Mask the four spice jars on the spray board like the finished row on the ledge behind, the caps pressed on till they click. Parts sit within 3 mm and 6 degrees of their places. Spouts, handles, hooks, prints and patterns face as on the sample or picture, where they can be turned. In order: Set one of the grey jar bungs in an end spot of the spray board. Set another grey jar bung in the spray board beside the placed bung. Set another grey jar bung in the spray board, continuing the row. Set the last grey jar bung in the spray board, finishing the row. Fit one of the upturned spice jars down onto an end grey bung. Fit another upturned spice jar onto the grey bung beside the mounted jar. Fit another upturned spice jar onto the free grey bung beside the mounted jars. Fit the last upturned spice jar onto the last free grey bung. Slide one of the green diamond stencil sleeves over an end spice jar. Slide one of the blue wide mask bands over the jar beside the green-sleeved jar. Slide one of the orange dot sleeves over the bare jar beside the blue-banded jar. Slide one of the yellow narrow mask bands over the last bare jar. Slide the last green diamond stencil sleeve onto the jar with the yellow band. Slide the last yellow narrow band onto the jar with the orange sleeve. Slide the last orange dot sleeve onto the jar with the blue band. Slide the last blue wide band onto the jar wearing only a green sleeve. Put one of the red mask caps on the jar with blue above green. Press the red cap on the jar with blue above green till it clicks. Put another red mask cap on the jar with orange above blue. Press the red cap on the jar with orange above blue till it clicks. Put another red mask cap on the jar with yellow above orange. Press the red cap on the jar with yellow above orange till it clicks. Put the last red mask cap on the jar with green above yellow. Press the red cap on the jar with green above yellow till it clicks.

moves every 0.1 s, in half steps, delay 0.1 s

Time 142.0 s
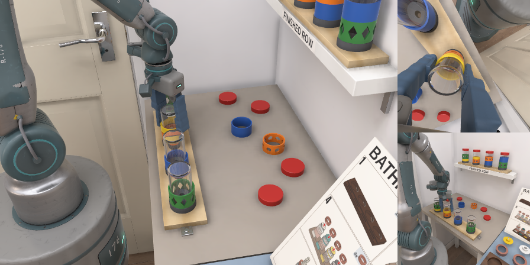C536 R471644457497600503423496563055e413518415

hold
R498500499500500500510
R498500499500500500508
hold
R497498500
hold
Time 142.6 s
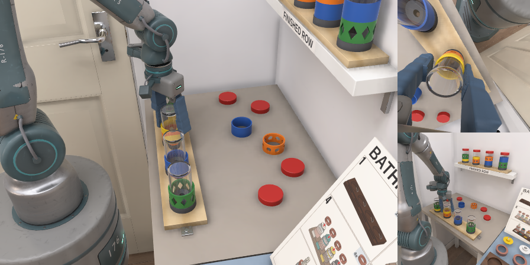C536 R471644457497600503423496563065e413518416

hold
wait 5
R498498496
hold
hold
hold
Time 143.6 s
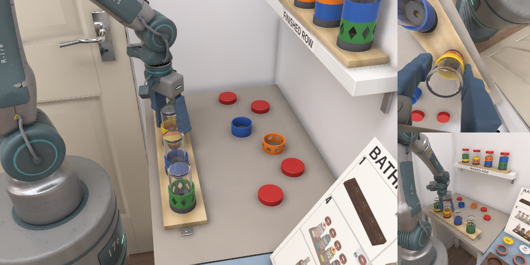C536 R471644457497600503423496563063e413518415

R497496500
R496492502
R496482502
R496470499
R497446498
R501426498
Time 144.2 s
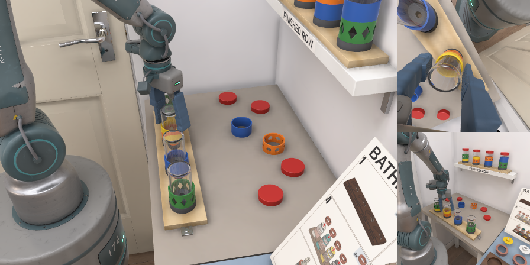C536 R470641457497600503423496563063e411517414

R510424497501498498500
R524438496502496497500
R553462494505494497500
R582484492507490495500
R600506492508488493500
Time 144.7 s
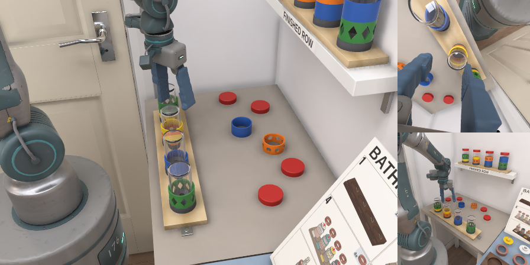C536 R476625456499600505421496561063e405517410

R604518490509488492500
R604526490510488492500
R603530490511488490500
R602536490511488490500
R600538490509488490500
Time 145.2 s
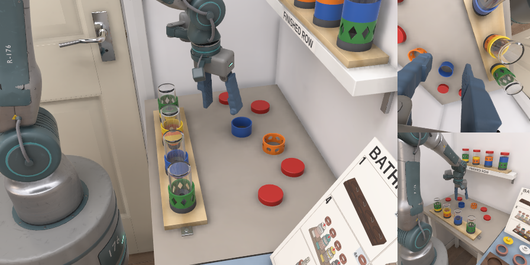C536 R504630454503599514414496551063e424519417

R598540490509488491500
R593540491510490493500
R577540492508492493500
R555538494506494494500
R533530497
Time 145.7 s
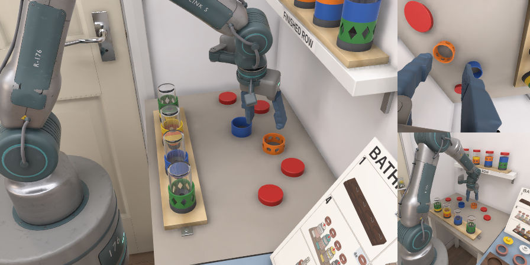C536 R527639452506597522410496543063e447527419

R516520497502498496500
R504512498
hold
R498500500
hold
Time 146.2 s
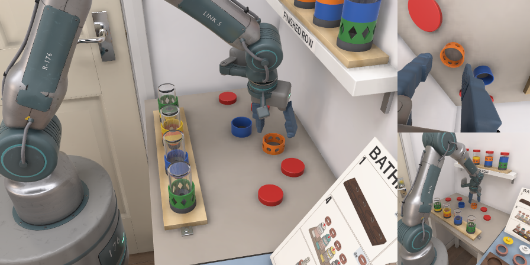C536 R534646451508596525408497540063e452529420

hold
hold
R498508498
R498520498
R500532498
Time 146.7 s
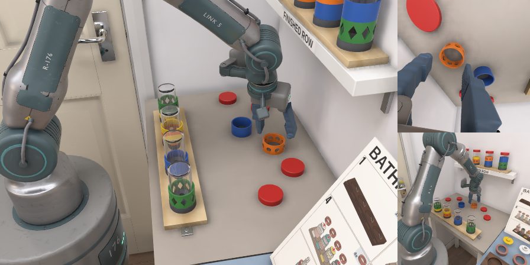C536 R534648451508596525408498540063e453530420

R502534498
R500530498
R500522498
R498512498
R498504498500500500488
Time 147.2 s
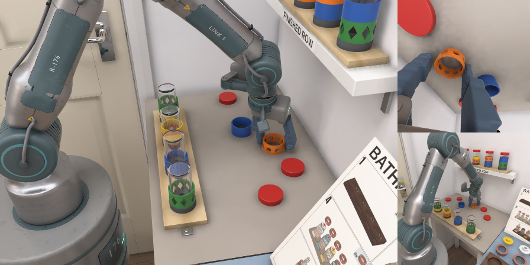C536 R535656451508596525408498540063e458532421

hold
R500498498
hold
hold
hold
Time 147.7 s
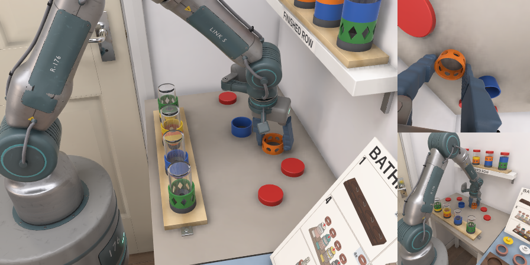C536 R535656451508597525408497540055e458533421

R498498498500500500495
hold
hold
R498486500
R496472498
R482458491500494500500
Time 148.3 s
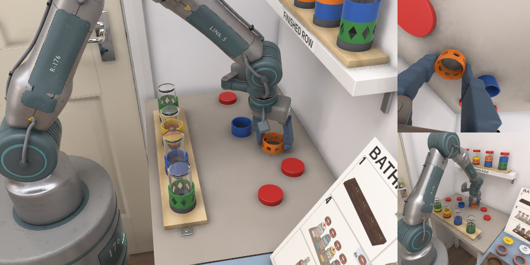C536 R535655451508597525408497540054e458533421

R461450482500486500500
R435442473500478500500
R418440465500472500500
R409442461500468500500
R407446459500466502500
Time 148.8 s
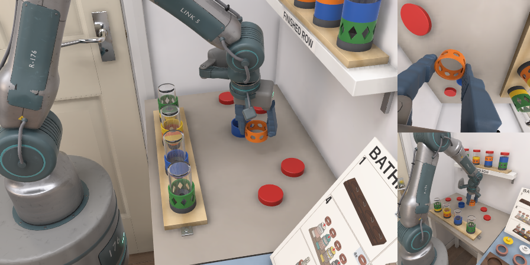C536 R520641445505596526403499523054e443525417

R405448460498464502500
R404448459498464502500
R402448459500464502500
R404450456499464504500
R405454457499464504500
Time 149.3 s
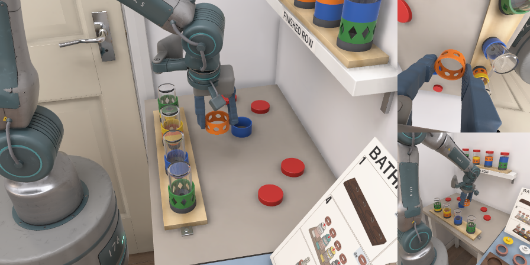C536 R495628434497596526400499491054e418518411

R408458458499466502500
R417470464497470501500
R434486472497474501500
R458502481498482504500
R477512489
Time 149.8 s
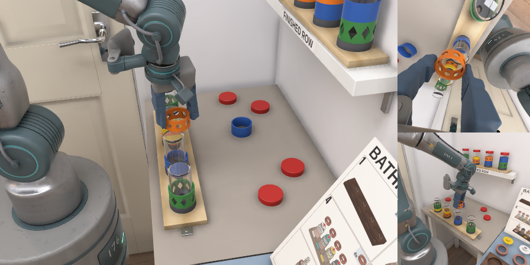C536 R474621425490597524406499465054e397518410

R491512496499496502500
hold
R497500500
hold
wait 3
R497506500
